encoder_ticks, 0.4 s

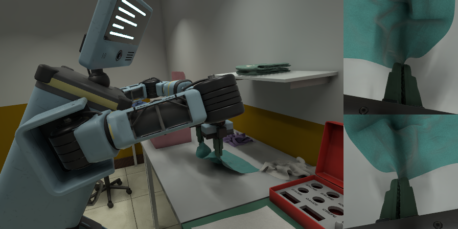R joints 135 20 -107 93 102 -77 -20, 527 -66 105, 2 1 -100, 100 -2 2, 2. L joints 127 26 -97 96 95 -85 -22, 527 101 105, 2 0 -100, -100 1 -2, 2. Torso joints 354. Base. Camera 156 -771 466, 26 94 -24, 95 -29 -10
3579,2277,830,3102,3209,1178,1823,2,3498,2349,939,3135,3124,1083,1800,2,354,0,0,2048

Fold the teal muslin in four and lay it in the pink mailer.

3654,2320,878,3216,3274,1123,1893,4,3575,2409,974,3265,3205,1030,1870,3,356,0,0,2048
